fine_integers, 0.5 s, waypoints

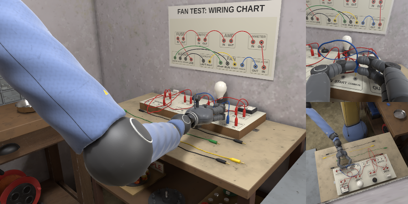R 912 -456 94, 100 -4 -7, -3 -100 4, 2, tips 0 -14 159, 15 10 160, -15 11 161. Base. Camera -94 -909 496, 75 58 -32, 60 -80 -4
91245,-45562,9416,22641,-20,21063,164,0,-1364,15910,1517,954,16046,-1517,1145,16087,0,0,0

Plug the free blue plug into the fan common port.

91202,-45582,8695,22636,-22,21067,0,0,335,14793,1517,-409,15218,-1517,-356,15165,-7,-3,-4
